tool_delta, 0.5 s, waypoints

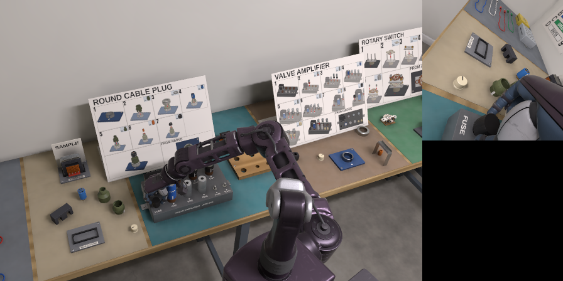R -138 1091 852, 1 100 1, -100 1 -4, 16, tips 13 19 104, 13 57 105, 6 38 54, -9 35 48, -18 35 44. Base. Camera 1162, 3 69 72, 100 -4 0

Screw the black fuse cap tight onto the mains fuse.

R500500500499501499488t487510500i513491500m500500502r500500502l501499502 B500500499
